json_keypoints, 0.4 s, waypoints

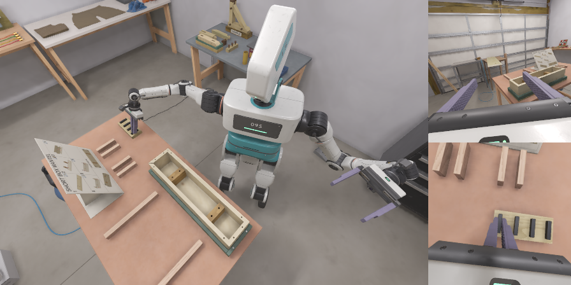R 126 -760 40, 34 -17 -93, -42 -91 1, 10. L 352 373 341, 67 -74 -7, -74 -68 1, 128. Base. Camera 725 22 1015, -55 -21 -81, -32 95 -2
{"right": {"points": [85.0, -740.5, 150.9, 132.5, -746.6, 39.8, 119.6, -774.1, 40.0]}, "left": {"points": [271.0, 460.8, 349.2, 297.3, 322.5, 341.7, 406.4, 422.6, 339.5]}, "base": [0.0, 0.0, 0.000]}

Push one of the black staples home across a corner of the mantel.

{"right": {"points": [92.9, -735.3, 180.9, 138.4, -743.6, 69.7, 130.7, -762.2, 69.8]}, "left": {"points": [270.9, 460.7, 349.4, 297.4, 322.5, 341.7, 406.3, 422.7, 339.6]}, "base": [-0.3, 0.0, 0.000]}
